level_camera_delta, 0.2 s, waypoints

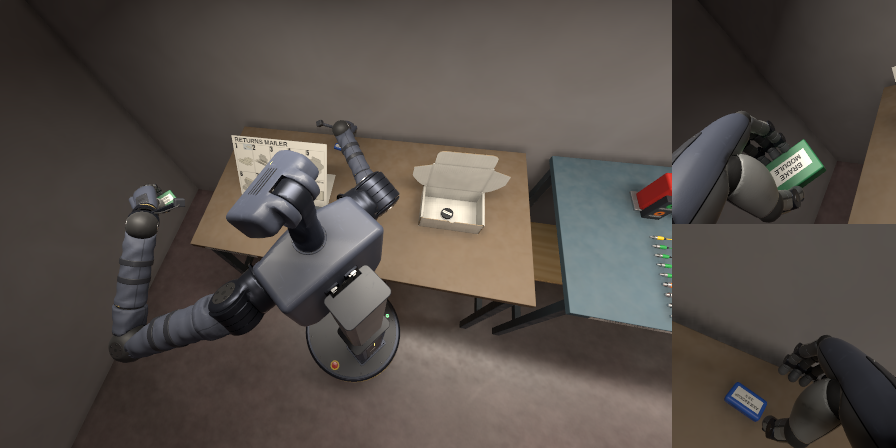R -77 1099 1023, -13 99 11, 33 -6 94, 50, tips 15 14 124, 21 79 125, 4 79 125, -13 80 122, -27 82 109. L -641 770 504, -21 91 35, 46 41 -79, 40, tips 15 -20 124, 21 -76 125, 4 -74 125, -12 -71 122, -28 -71 109. Base. Camera 2022, -9 89 45, 99 10 0

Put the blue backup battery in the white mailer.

R490516504501500500501t500500500i500500500m500499500r500500500l500500500 L501500500500500500486t501472492i500519496m500507498r500503499l500500500 B500500500
